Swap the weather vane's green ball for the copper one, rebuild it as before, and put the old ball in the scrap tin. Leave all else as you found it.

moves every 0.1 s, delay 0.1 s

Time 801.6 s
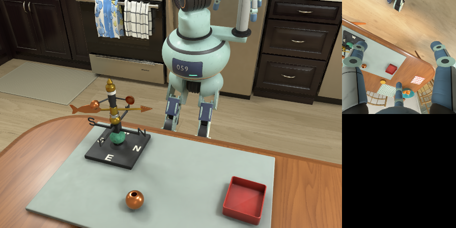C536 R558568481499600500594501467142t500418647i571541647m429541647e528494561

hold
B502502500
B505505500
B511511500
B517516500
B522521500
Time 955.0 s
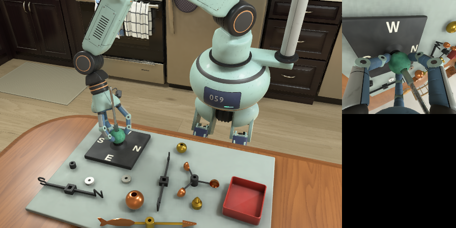C536 R458659443530589465558454433044t500472646i527515646m473515646e490536480

R500488500
R500476500
R500463500
R500454501
R501450500
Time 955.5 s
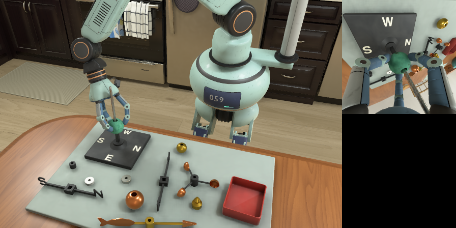C536 R458646443530589465558454433044t500472646i527515646m473515646e494529482

R500448500
R500448500
R500447500
R500448499
R500451499
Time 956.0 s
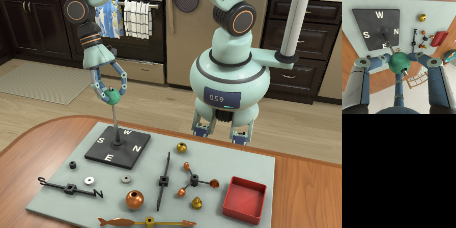C536 R458618443530589466558454433044t500472646i527515646m473515646e507515487

R501456499i472486486
R507470495500499500500
R515485490500498501500
R525501484501496502500
R533512479502495503500
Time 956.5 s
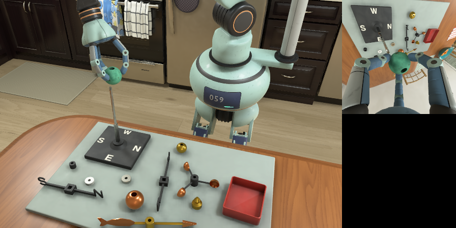C536 R463601440529590467560456433044t500472646i527516646m473515646e516508490

R539517475503495503500
R540518474503495503500
R541519474502495504500m529486486
R542519474502495504500
R542518474503494503500
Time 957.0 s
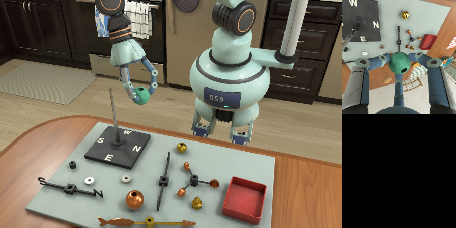C536 R484611426526593474569463438044t500472646i527516646m473515646e526505484

R542518474503494503500
R541519474502495503500
R542519474502495504500
R542519474502495504500
R542519474502494503500
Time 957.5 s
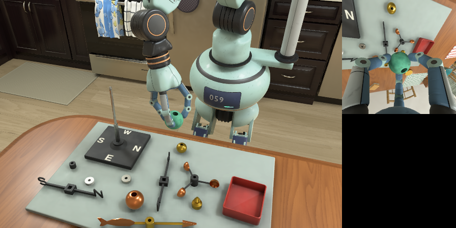C536 R507622412522596482578472444044t500472646i527516646m473516646e533505477

R542519473502494503500
R541518473502495503500
R541518474503495503500
R542519475503495503500
R542519474502495503500
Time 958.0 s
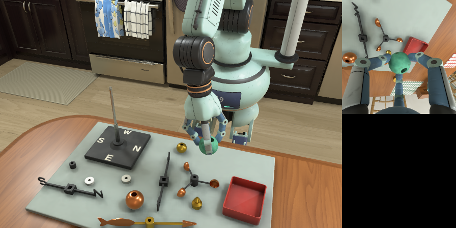C536 R530633398517598489585480451044t500472646i527516646m473516646e540511465

R541519474502494503500
R542519474502494503500
R540519476502495503500
R532519481501496503500
R523520486501497502500
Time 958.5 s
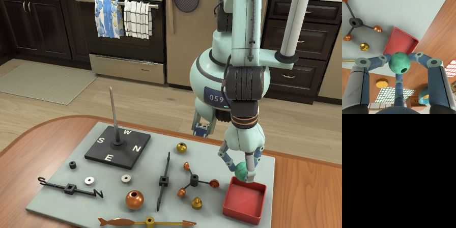C536 R552643384511599495591488459044t500472646i527516646m473516646e549520451

R512522493
R504523498
R500516500
R499507500
hold
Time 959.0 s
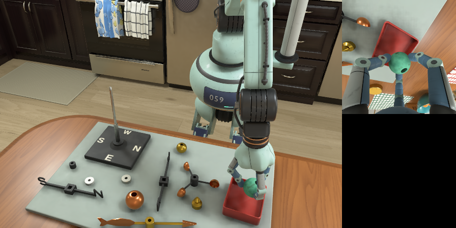C536 R557654381510599496591489461044t500472646i527516646m473516646e553528443

hold
hold
R499504502t500520492i472486486m529487485
R498511504
R498519503
R499524501
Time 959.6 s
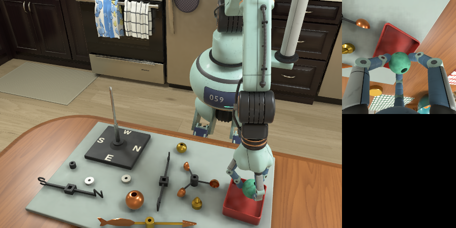C536 R556656382510599496591489461044t500472646i527516646m474516646e552529443

R500520500
R500512500
R500507500
R500504500
hold
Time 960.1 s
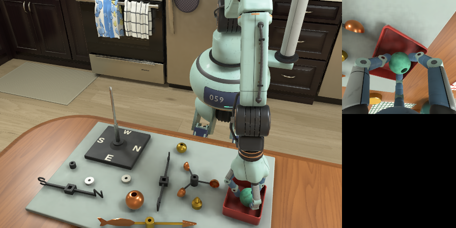C536 R556665382510599496591489461044t500472646i527516646m474516646e552535439

hold
R500500500t500510497i485493495m515493495
Rt500499500i499500500m501500500
R500499500t500498500i502501500m498501500
R500498500t500496500i503502500m497502500
R500493500t500492500i506503500m494503500
R499486500t500492500i506503500
R492480500499502500500i503502500
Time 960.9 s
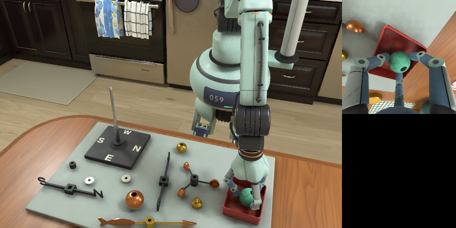C536 R556664382510599496591489461053t500467646i531518647m470518647e552534439

R483478501498505499500
R468485501497508497500
R455493501496511495500
R448496500496513494500
R445497501495514495500
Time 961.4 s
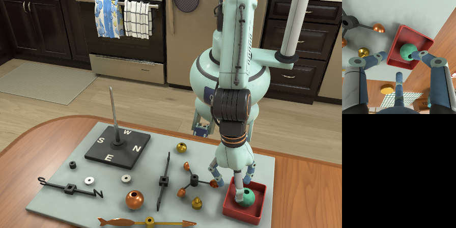C536 R543655382513599490586483451062t500461646i534520647m466520647e544528445

R445498501495514495500
R445498501495514495500
R445498501495514495500
R446497501494514495500
R446497501494514495500
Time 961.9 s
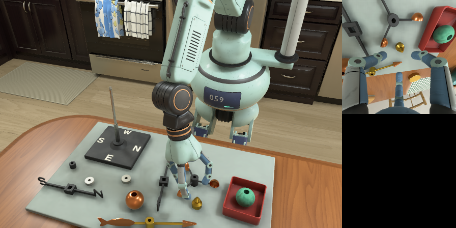C536 R513654382519595477568470433062t500461646i534520647m466520647e527530449

R447498502495514495500
R448498501495514495500
R451498501495513495500
R461498501496510497500
R475500501497507498500
